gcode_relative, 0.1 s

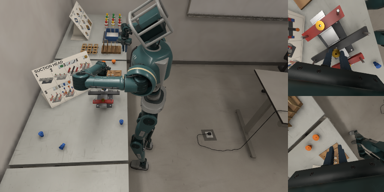R 322 -410 1044, 1 1 -100, -99 13 -1, 14. L 361 27 971, 1 0 -100, -88 48 -1, 23. Base. Camera -84 974 1970, 9 -69 -72, -97 -21 7

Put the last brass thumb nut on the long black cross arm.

T2 G91 G1 X-0.2 Y-0.2 Z-0.6 A0.0 B0.0 C0.0 S14.2
